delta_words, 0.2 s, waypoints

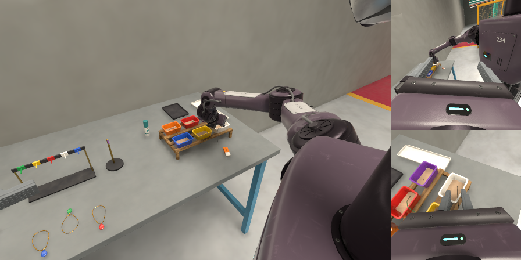R 117 608 910, 34 67 66, 90 -1 -44, 24. L -163 228 125, 73 7 68, 64 28 -71, 110. Base. Camera 730, 0 58 81, 100 0 0

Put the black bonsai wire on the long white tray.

R right 3 down 11 away 3 tipaway 0 L right 0 tipaway 0 B500500500
